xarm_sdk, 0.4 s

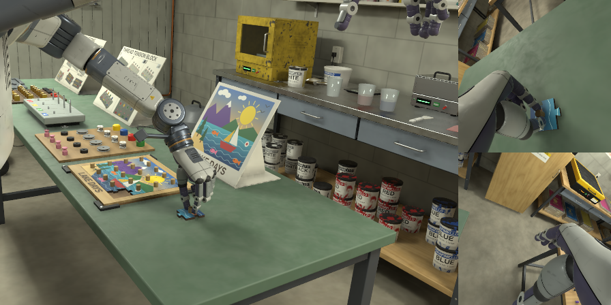R 607 -14 469, 0 0 -100, 100 0 0, 96, tips 15 -12 123, 21 106 124, 4 106 125, -13 107 122, -28 104 102. L 445 390 21, 0 0 -100, -58 82 0, 2, tips 15 -33 125, 16 -57 126, 7 -44 74, -10 -40 66, -21 -39 60. Camera 247 -568 478, 27 91 -31, 96 -26 7
right.set_servo_cartesian([606.9, -13.8, 468.5, -180.0, 0.0, 90.0])
right.set_gripper_position(850)
right.move_thumb(15.0, -12.0, 123.1)
right.move_index(21.1, 105.6, 124.2)
right.move_middle(4.0, 106.3, 125.3)
right.move_ring(-12.5, 106.7, 121.6)
right.move_little(-28.1, 104.4, 102.2)
left.set_servo_cartesian([445.2, 390.4, 21.5, -179.8, 0.0, -144.8])
left.set_gripper_position(21)
left.move_thumb(15.2, -33.3, 125.0)
left.move_index(16.1, -57.5, 126.1)
left.move_middle(6.6, -44.0, 74.2)
left.move_ring(-10.2, -39.9, 66.2)
left.move_little(-21.2, -38.8, 59.7)

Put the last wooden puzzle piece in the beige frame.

right.set_servo_cartesian([607.2, -13.3, 468.5, -180.0, 0.0, 90.0])
left.set_servo_cartesian([440.6, 394.6, 47.9, -179.9, -0.1, -149.2])
left.set_gripper_position(0)
left.move_thumb(16.2, -43.9, 122.0)
left.move_index(17.5, -50.3, 122.9)
left.move_middle(6.6, -44.1, 69.7)
left.move_ring(-10.1, -39.8, 61.4)
left.move_little(-20.3, -39.3, 55.6)
